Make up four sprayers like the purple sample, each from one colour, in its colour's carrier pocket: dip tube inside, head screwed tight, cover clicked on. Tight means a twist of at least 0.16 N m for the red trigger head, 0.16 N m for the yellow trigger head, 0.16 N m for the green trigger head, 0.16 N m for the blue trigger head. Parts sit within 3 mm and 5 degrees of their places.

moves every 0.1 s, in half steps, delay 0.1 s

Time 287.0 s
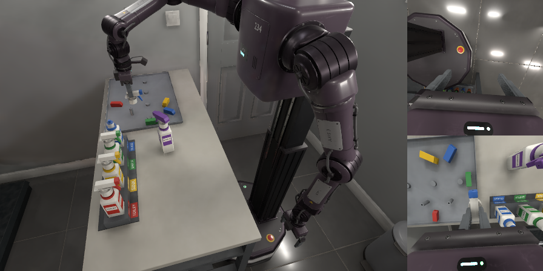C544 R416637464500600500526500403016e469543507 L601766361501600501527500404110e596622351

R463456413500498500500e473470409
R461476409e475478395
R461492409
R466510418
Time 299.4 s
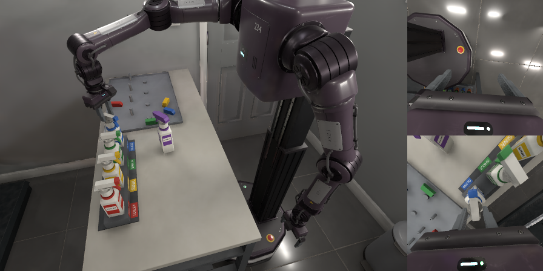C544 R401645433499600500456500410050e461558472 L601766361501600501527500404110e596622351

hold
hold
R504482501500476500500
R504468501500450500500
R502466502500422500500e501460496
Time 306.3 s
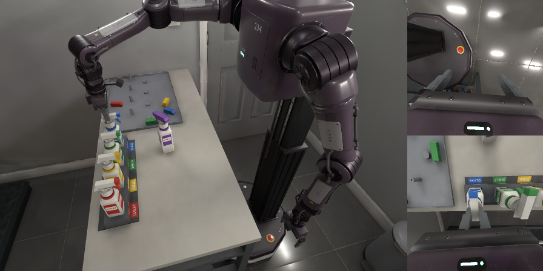C544 R401646432499600500521500402016e461556472 L601766361501600501527500404110e596622351

R503500504500588500536
R502498502500566500500
R502498502498542500500
R504498501500520500500
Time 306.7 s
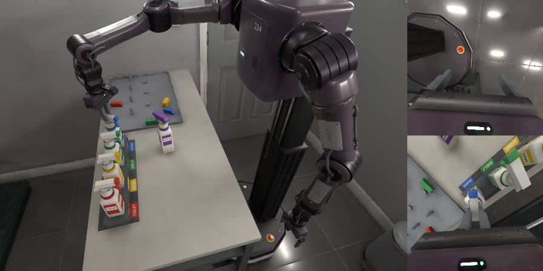C544 R401646433500600500462500407016e461559471 L601766361501600501527500404110e596622351

R502498502500506502500
hold
hold
hold
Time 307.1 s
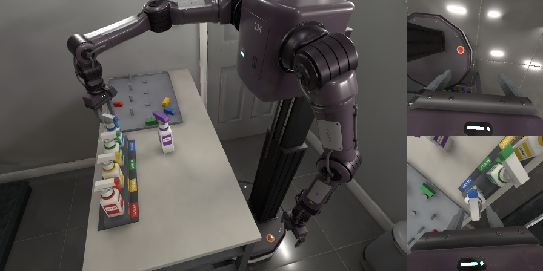C544 R401646433499600500457500410052e461559472 L601766361501600501527500404110e596622351

hold
R504484501500476500500
R504468501500450500500e498468500
R502466502500422500500e499454496 Le500500498
R502476502500400500500e503464491
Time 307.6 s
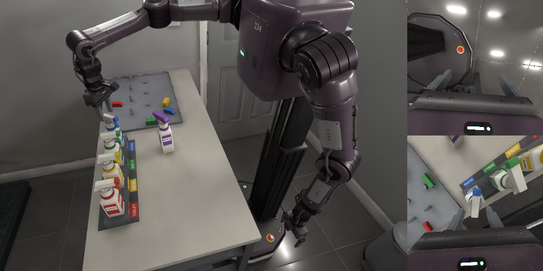C544 R401642433499600500482500402052e461556473 L601766361501600501527500404110e595622352

R504486501502390500500e501474492
R502494502502388500500e500480490
R502498502500390500500
R502500502500390500500
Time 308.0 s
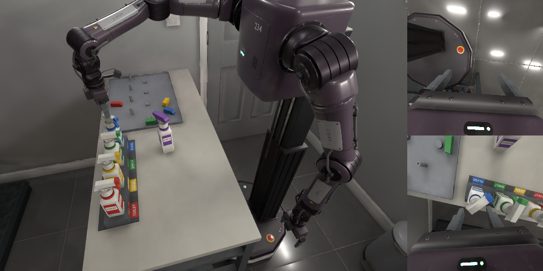C544 R401640433500600500562500421052e461549472 L601766361501600501527500404110e596622351

R502498502500388500500
R504498501500388500500
R502498502500390502500e501492496
R502500502500388502500e500504498
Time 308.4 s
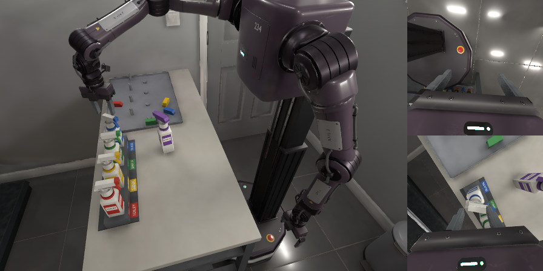C544 R401639433500600500600500496052e462545471 L601766361501600501527500404110e595622351

R502498502502388500500e499506496
R502498502502388500500e499504496
R502498500500390500500
R502498502500390500500e501496494
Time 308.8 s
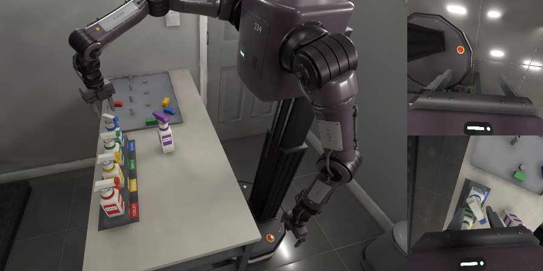C544 R401640433500600500560500580052e462544471 L601766361501600501527500404110e596622351

R502498502500388502500e500504498
R502498502500388502500e499506496
R502498502500388500500e499506496
R502500502500388500500e499506496
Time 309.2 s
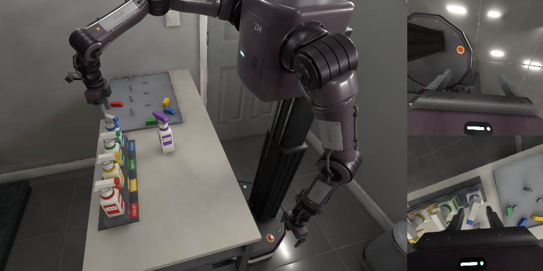C544 R401639433499600500489500599052e462544471 L601766361501600501527500404110e596622351

R502500502500390500500e499504496
R502498502500390500500e500502498
R504498501502388500500e500502498
R504498501502388502500e501500492
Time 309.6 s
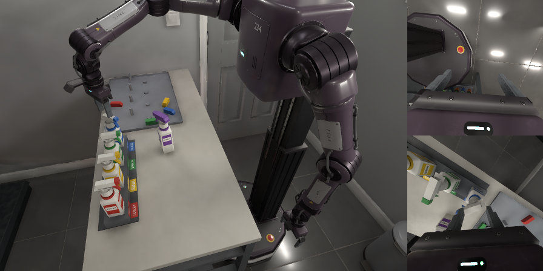C544 R401640433500600500412500547052e462545471 L601766361501600501527500404110e596622351

R502498502500388500500e499504496
R502498502500392500500
R502504502500398500500
R502510502500408500500
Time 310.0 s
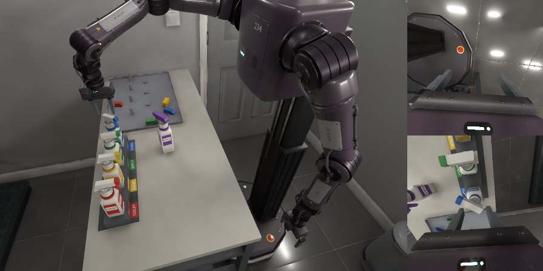C544 R401640433499600500406499466052e462543471 L601766361501600501527500404110e595622351

R502520502500426500500
R502526502500442500460
R502522502500462500460
R502514502500480500460
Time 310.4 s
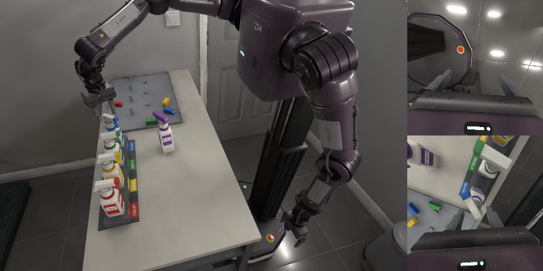C544 R401645433500600500429500430052e462543469 L601766361501600501527500404110e595622351

R502506502500492500460
R502502502500498500468
hold
hold
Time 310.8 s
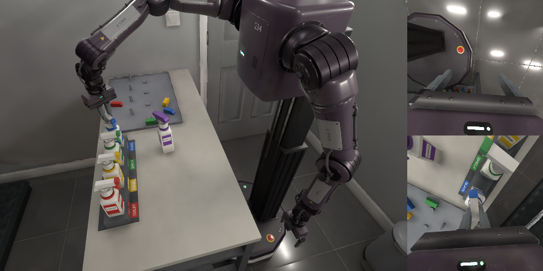C544 R401646433500600500433500425016e462544468 L601766361501600501527500404110e595622351

hold
hold
hold
hold
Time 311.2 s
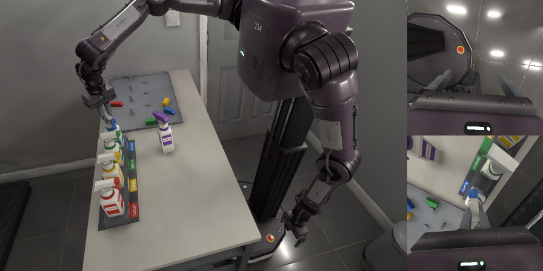C544 R401646433500600500433500425016e462544468 L601766361501600501527500404110e595622351

hold
hold
R502500502500522500500
R502500502500548500500
R502500502500570502500
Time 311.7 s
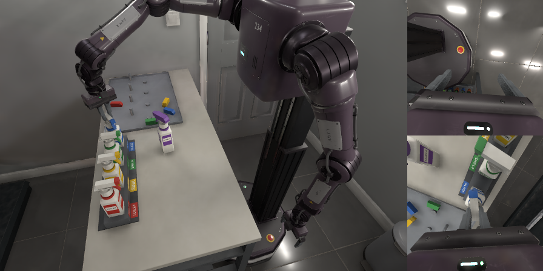C544 R401646432500600500425500434016e462544468 L601766361501600501527500404110e595622351

R502500502498586502500
R500500502498598500500e495536509
R500500502498604500500
R500500502498608500500
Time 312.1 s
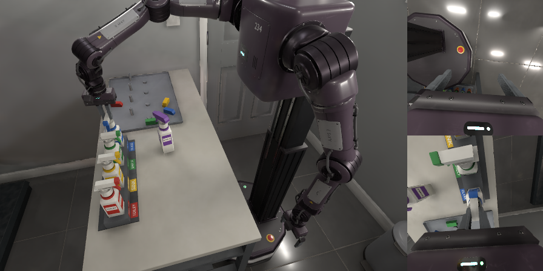C544 R401646433500600500400500507016e461551470 L601766361501600501527500404110e596622351

R500500502498608502500
R500500500498608502500
R500500500498608502500
R500500500498608502500e498512502
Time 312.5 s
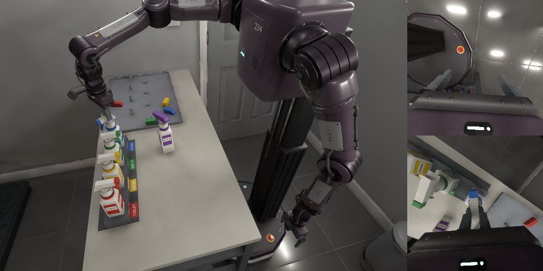C544 R402646433500600500431500572016e461555471 L601766361501600501527500404110e596622351

R498500500498608502500e500502500
R498500502498606502500
R498500500500608502500e502502498
R498500500500608502500e500496498 Le498500502
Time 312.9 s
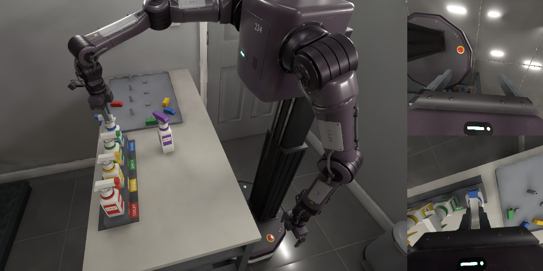C544 R402646433501600500506500600016e461557471 L601766361501600501527500404110e596622351

R500500502501608504500e499498504
R498500502501608504500
R500500502500608502500e501504496
R500500502500608502500e501496496
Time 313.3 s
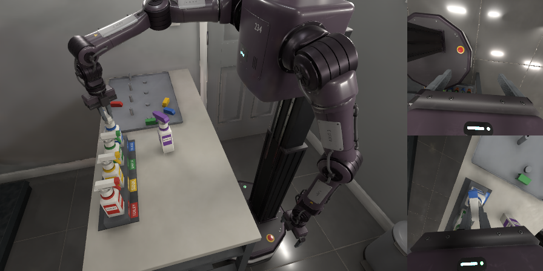C544 R401646432500600500578500562016e461557471 L601766361501600501527500404110e596622351

R503500504500608502500
R503500504500608502500e498504500
R501500504500608500500e503496493
R501500504500608500500 Le498500500
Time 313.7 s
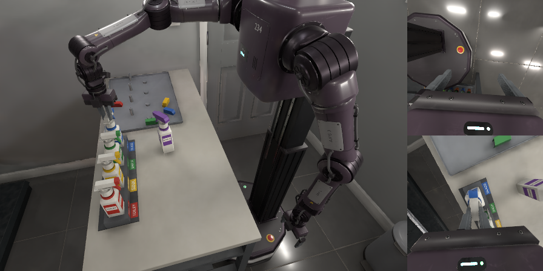C544 R401647432500600500596500474016e461556471 L601766361501600501527500404110e596622350

R502500502500606500500e503504495
R503500504500600500500
R503500504500588500500e503498495
R505500503500574500500
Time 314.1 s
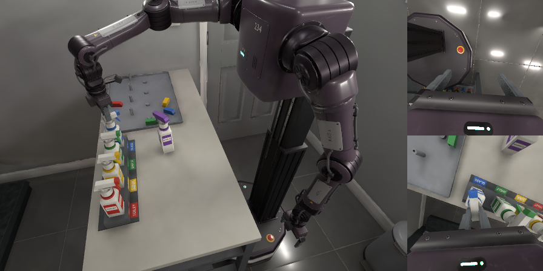C544 R401647433500600500558500419016e461557472 L601766361501600501527500404110e596622351

R504500501500560500500e499498494
R503500504500546502500
R502500502500532502500
R500500502500516500500
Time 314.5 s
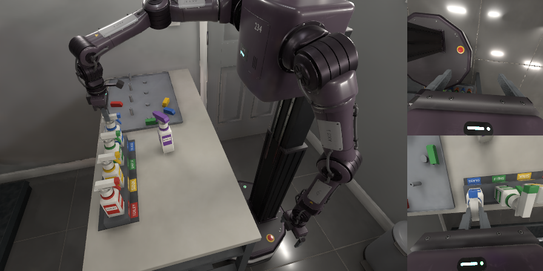C544 R401647432499600500522500402016e461556472 L601766361501600501527500404110e596622351

R501500504500508500500
hold
hold
R503498504500508500520
hold
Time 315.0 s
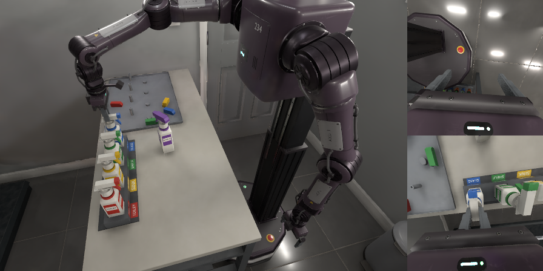C544 R401647432499600500520500402016e461557472 L601766361501600501527500404110e596622351

hold
hold
hold
hold
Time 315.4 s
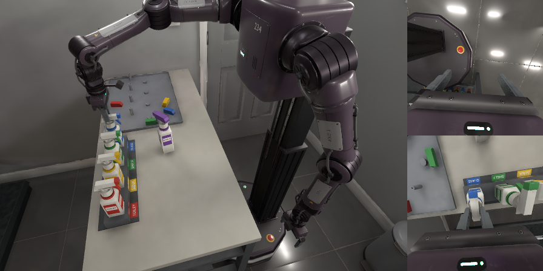C544 R401647433500600500518500402030e461557472 L601766361501600501527500404110e596622351

hold
hold
hold
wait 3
R502474502e500476498
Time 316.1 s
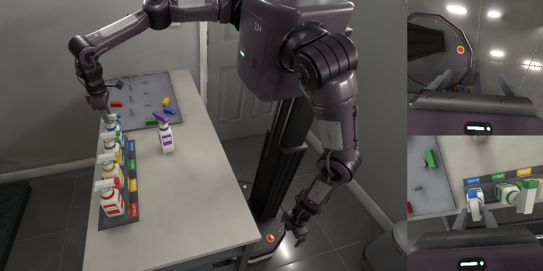C544 R401647433500600500516500401036e461557472 L601766361501600501527500404110e596622351

R505448503500498500495e499456506
R515436518e501450532
R526442536e505450554
R540460560500500500505e511458581
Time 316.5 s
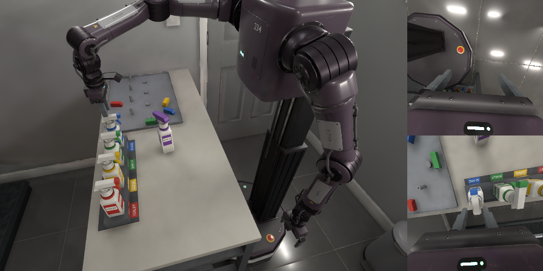C544 R402638434499600500517500402036e461549476 L601766361501600501527500404110e596622351

R551484577
R554508580
R551530577500498498500
R548554573
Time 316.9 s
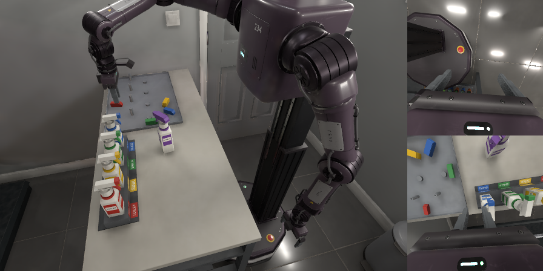C544 R412633449499600500517500402031e465543497 L601766361501600501527500404110e596622351

R548574569500498500500
R545588564500496500500
R542594560
R540598556500498500500
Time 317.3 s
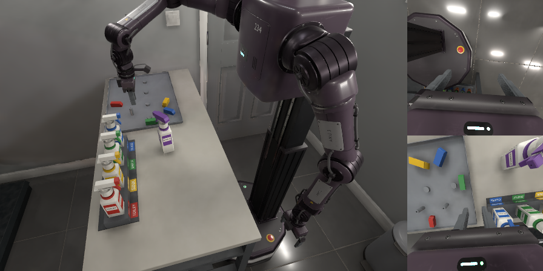C544 R423649464500600500520500402031e471550512 L601766361501600501527500404110e596622351

R537598551500498500500
R531592544e508536511
R524580533e502526500
R515562518e499522494
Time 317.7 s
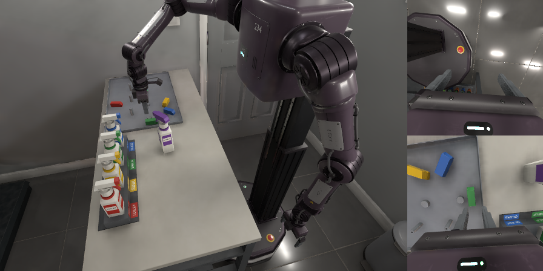C544 R431674477500600500521500402031e474560517 L601766361501600500527500404110e596622351

R508542509e497522492
R505522503
hold
hold
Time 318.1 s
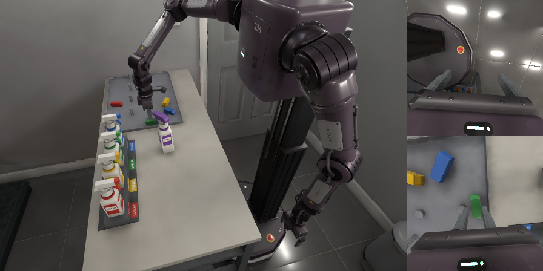C544 R432682479500600500521500402031e474563516 L601766361501600501527500404110e596622351

hold
hold
R499498496
hold
hold
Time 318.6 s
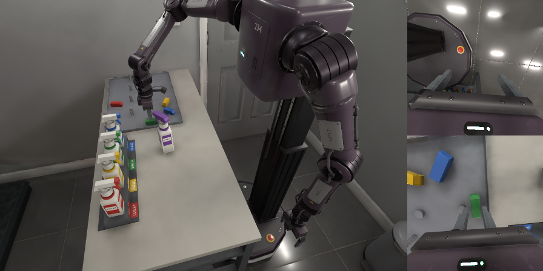C544 R432682478500600500521500402031e474563516 L601766361501600501527500404110e596622351

hold
R504512499
R504526499500498500500
R502532498
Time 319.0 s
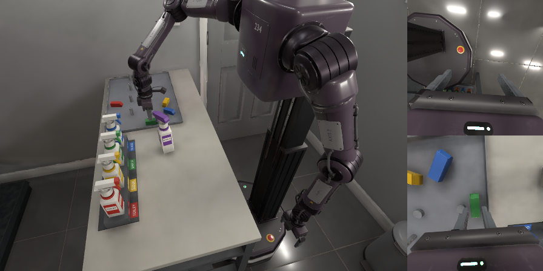C544 R432683478500600500521500402031e474564515 L601766361501600501527500404110e596622351

R502530498
R502522500
R502510502
R502502500
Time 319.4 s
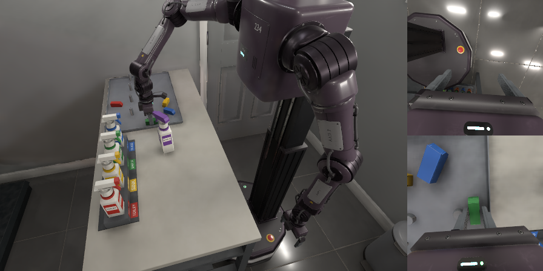C544 R432690478500600500522500402031e473568513 L601766361501600501527500404110e596622351

hold
hold
R502498500500500500469
hold
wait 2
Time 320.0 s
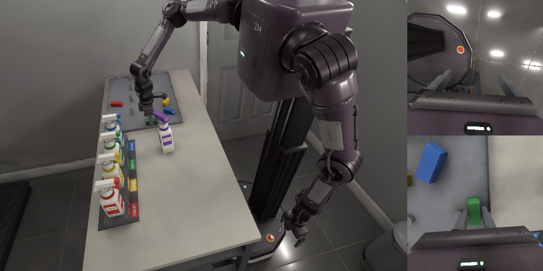C544 R432690478500600500522500402026e473568513 L601766361501600501527500404110e596622351

hold
hold
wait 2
R502472498500492500500
R499440492500480500500
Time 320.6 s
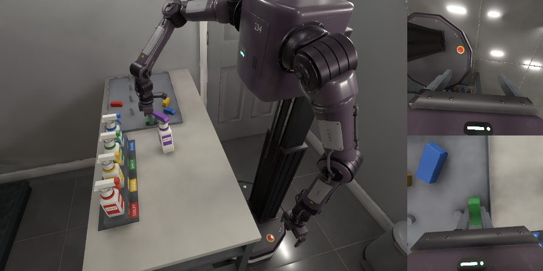C544 R433690478500600500523500403023e473568513 L601766361501600501527500404110e596622351

R494412473500462500500e494448503
R491398455502442500500
R485398444502428500500
R484408438500418498500
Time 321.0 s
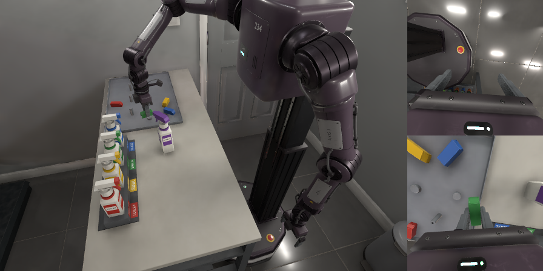C544 R429667469500600500561500421023e472555513 L601766361501600501527500404110e596622351

R484420442500414500500
R488430449502414500500
R488438453502412500500
R489442455500412500500
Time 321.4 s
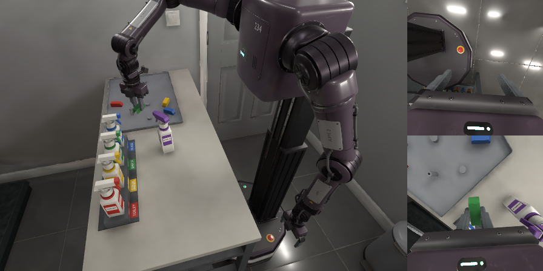C544 R426651457500600501597500477023e468546506 L601766361501600501527500404110e596622351

R489446455500414500500
R488448453500414500500
R488452451500412500500e492478463
R485454448500414500500e491484459
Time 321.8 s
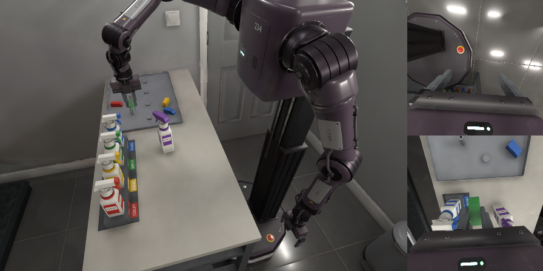C544 R422640447500600501590500543023e466539498 L601766361501600501527500404110e596622351

R484458442500414500500e491478447
R483460436500414500500e494470436
R482466428500414500500
R477472419500416500500
